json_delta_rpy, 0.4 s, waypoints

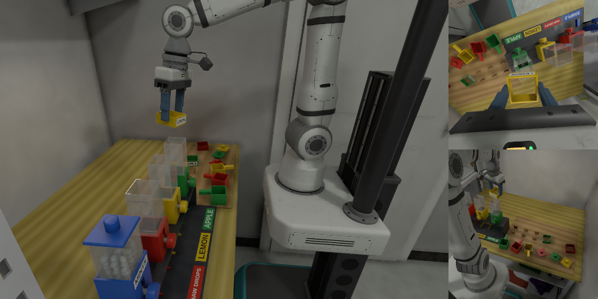R 460 86 358, 13 7 -99, 25 96 10, 58. Base. Camera 275 688 549, 6 -90 -43, -100 -8 2

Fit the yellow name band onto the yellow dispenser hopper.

{"arm": {"position": {"x": -8.7, "y": 91.9, "z": 31.7}, "rotation": {"roll": 1.1, "pitch": -1.5, "yaw": 10.5}, "grip": 0.48}}
